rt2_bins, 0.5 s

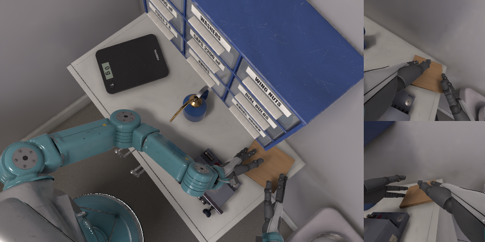R 665 -57 16, -25 83 -50, 97 25 -7, 49, tips 69 88 86, 34 145 94, 2 159 95. L 666 -24 57, 47 -71 -53, -55 -70 46, 50, tips 68 -88 86, 34 -144 95, 2 -161 92. Camera 442 -3 1084, 10 22 -97, 92 -40 0

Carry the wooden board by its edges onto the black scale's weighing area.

0 128 128 151 128 128 128 133 128 128 128 128 128 128 131 125 131 128 127 151 128 128 128 135 128 128 128 128 128 128 130 131 130
